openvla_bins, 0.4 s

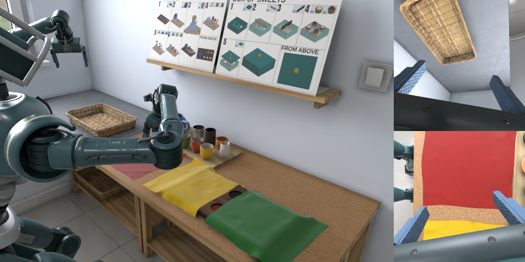R -166 26 1184, -30 74 60, 51 -40 76, 110. L -552 -296 1359, -8 67 74, -98 7 -18, 110. Base. Camera 631, 1 -92 -40

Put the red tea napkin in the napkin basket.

131 124 139 95 166 118 255 128 128 128 128 128 128 255 128 128 128
